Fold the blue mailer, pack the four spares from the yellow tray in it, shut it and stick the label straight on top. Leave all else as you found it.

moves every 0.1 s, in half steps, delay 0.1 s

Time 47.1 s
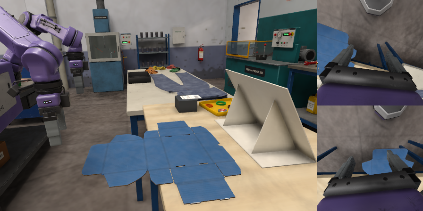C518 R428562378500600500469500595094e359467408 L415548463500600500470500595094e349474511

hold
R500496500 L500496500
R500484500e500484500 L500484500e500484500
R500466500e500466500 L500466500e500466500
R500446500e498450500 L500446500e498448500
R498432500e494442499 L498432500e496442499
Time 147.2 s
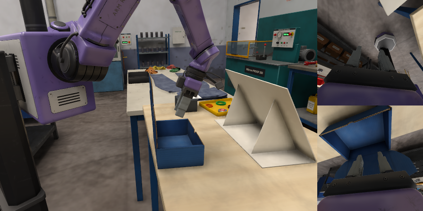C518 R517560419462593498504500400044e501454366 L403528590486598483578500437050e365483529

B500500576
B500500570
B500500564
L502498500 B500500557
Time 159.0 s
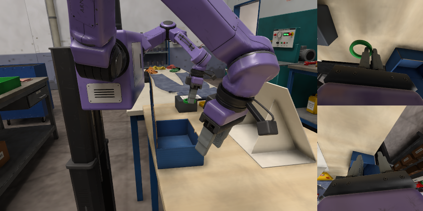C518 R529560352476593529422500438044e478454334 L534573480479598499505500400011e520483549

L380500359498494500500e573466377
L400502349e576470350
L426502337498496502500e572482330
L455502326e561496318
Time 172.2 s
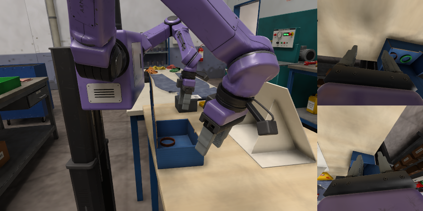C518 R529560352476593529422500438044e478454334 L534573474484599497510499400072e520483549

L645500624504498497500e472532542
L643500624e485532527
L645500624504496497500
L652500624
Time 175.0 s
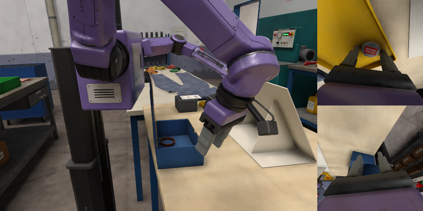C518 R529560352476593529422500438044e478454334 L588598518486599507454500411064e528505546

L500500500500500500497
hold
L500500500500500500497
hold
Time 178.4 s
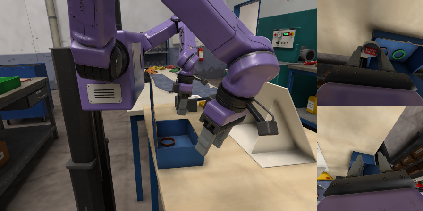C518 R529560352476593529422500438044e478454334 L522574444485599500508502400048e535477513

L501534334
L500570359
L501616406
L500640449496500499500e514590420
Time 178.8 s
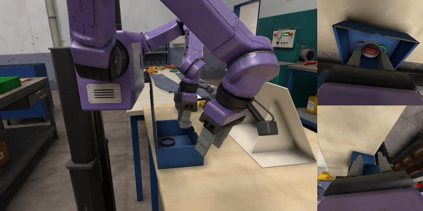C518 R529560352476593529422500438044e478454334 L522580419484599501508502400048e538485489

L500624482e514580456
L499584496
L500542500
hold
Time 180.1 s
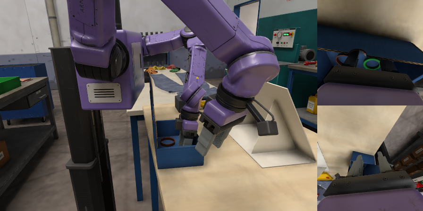C518 R529560352476593529422500438044e478454334 L522599415485599499508500400058e540496484

L500418500
L499372516
L497354544e483406577
L493378587e483418609
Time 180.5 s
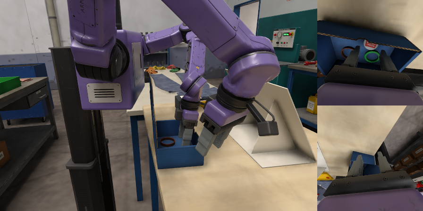C518 R529560352476593529422500438044e478454334 L522583417485599498508500400058e539485489

L492422630e483440638
L490464663e477460658
L489488680e467476670
L498498684e452492677
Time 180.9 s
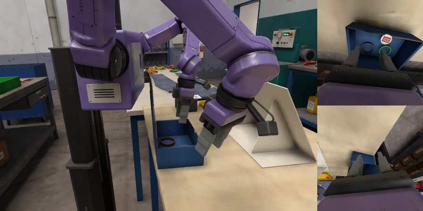C518 R529560352476593529422500438044e478454334 L521574439485599498508499400058e535477512

L514498681e436506680
L539500674e421520675
L564498667e412534661
L583500661502502500500e408542641
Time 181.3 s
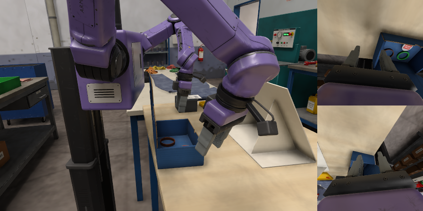C518 R529560352476593529422500438044e478454334 L526573466485599498508499400058e525479541

L593500657e410548618
L597500656e414550597
L599500656504502499500e422550579
L599500656
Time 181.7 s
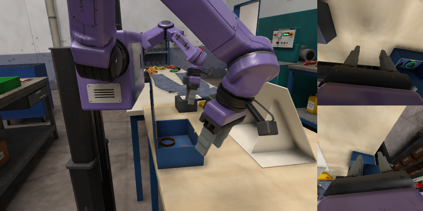C518 R529560352476593529422500438044e478454334 L542573491485599498507499400058e510487559

L599500657502504500500
L599502657
L601502657
L602500659502502500500
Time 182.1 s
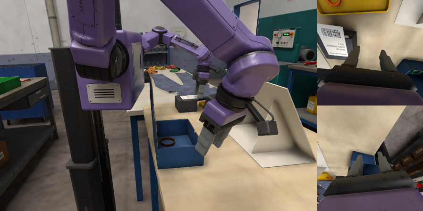C518 R529560352476593529422500438044e478454334 L558573515485599498506499400058e503493565

L602500659504502497500
L591524647e521518494
L576566621e536526487
L552598585502502500500
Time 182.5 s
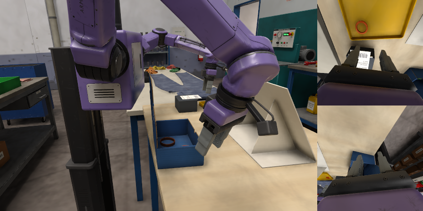C518 R529560352476593529422500438044e478454334 L573575537486599499505499400058e505495565

L530610549
L513588522
L504554507
hold
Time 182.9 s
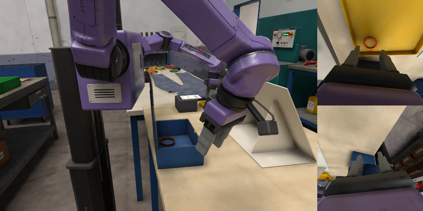C518 R529560352476593529422500438044e478454334 L577590543485599499504500400058e511499562

hold
hold
hold
L500502500
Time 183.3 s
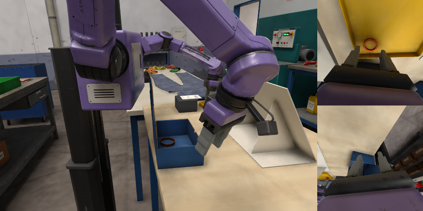C518 R529560352476593529422500438044e478454334 L576591543486599499504500400058e511499562

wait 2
L500502500
hold
L500502500
hold
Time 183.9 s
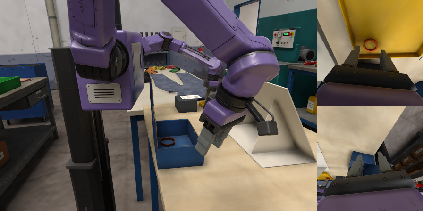C518 R529560352476593529422500438044e478454334 L577591543486599499504500400058e511499562

hold
L500520502500500500503
L503540504
L503548504
L502540502
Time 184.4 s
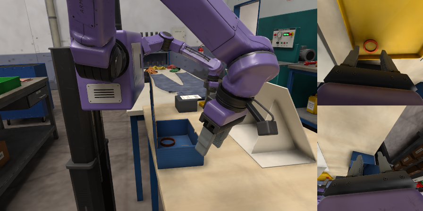C518 R529560352476593529422500438044e478454334 L577595544486599499504500400061e513501561

L502522500
hold
L500502500
hold
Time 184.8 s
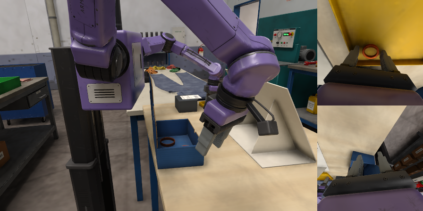C518 R529560352476593529422500438044e478454334 L577598544486599499504500400061e514502560

hold
hold
L500500500500500500497
hold
L500500500500500500497
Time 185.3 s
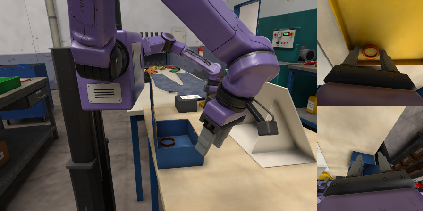C518 R529560352476593529422500438044e478454334 L577599544486599499504500400059e514502560

hold
L500500500500500500497
hold
L500500500500500500497
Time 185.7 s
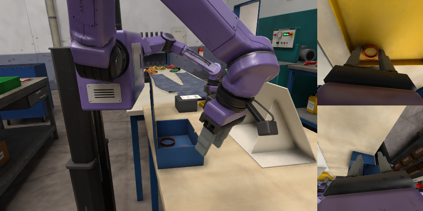C518 R529560352476593529422500438044e478454334 L577599544486599499504500400053e514502560

hold
L500498500500500500497
hold
L500498500500500500497
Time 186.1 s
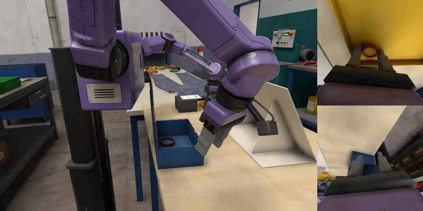C518 R529560352476593529422500438044e478454334 L577599544486599499504500400047e514502560

L498500500
L498468500
L500414500
L491368484e454462524
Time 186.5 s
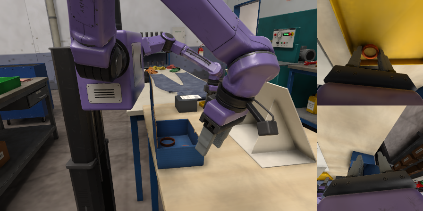C518 R529560352476593529422500438044e478454334 L577595544486599499504500400047e513500561

L470356453e444462528
L444384413500498500500e446470525
L421428379e459480519
L408468355e477484509
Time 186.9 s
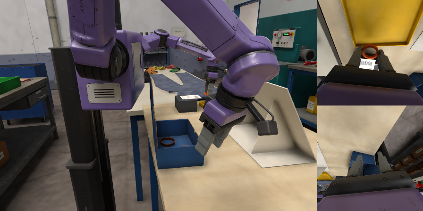C518 R529560352476593529422500438044e478454334 L571575533487599499505500400047e504495565

L399490343500498502500e496484499
L396498339
L394498338
L394498338498498502500
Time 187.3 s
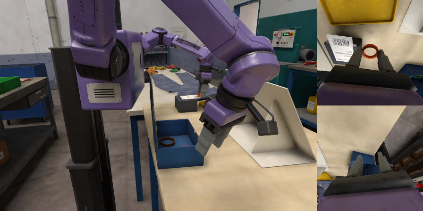C518 R529560352476593529422500438044e478454334 L555574509487599500506501400047e505492564

L394498338e561458447
L394500338498496502500
L394502338
L395500335
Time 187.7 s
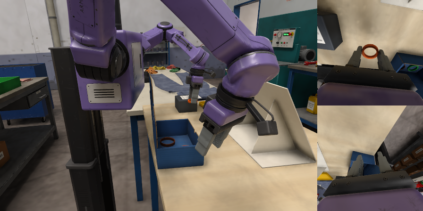C518 R529560352476593529422500438044e478454334 L539574484487599500507501400047e515484554

L397500335498498500500e593452363
L415500330e591464343
L438502323e583478326
L464518322e574502320
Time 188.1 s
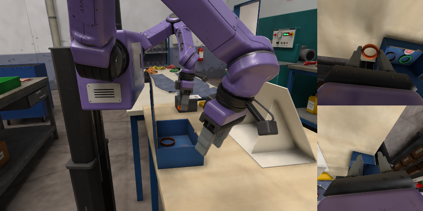C518 R529560352476593529422500438044e478454334 L525574458487599500508501400047e530477530

L482546332e562528324
L493590367e553560348
L497634415e546586383
L498640460
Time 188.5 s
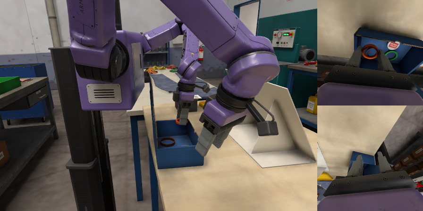C518 R529560351476593529422500438044e478454334 L523584435486599500508501400047e539483504

L498610488
L498564498
L498530498
hold
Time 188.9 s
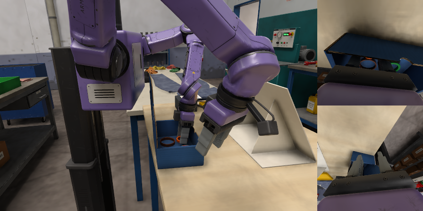C518 R529560352476593529422500438044e478454334 L523599434486599499508500400047e541492499

hold
L500500500
hold
hold
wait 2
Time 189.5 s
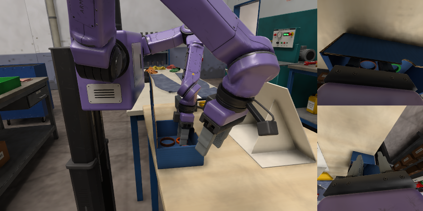C518 R529560352476593529422500438044e478454334 L522599433486599499508500400047e541492498

hold
hold
L500498502
hold
hold
L500500500
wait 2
R500500502
R498500509500500502500e503502495
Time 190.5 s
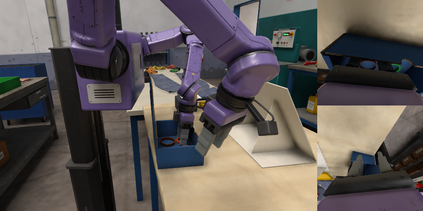C518 R529560352476593529422500438044e478454334 L523599434486599499508500400047e541492499

R495500524499500506500e506508491
R490500541498500513500e511518482
R485500558497500517500e513528473
R484494571496500521500e515538464
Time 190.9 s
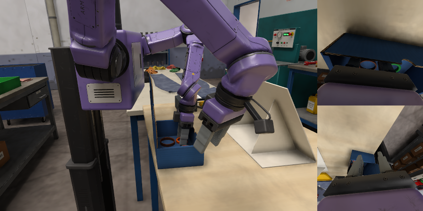C518 R528560357472591529422495438044e479456332 L523599434486599499508500400047e542492498

R482490575490502520500e516546458
R482482575486504519500e515556454
R487476568478508513500e512562451
R494468560475512505500e508568449
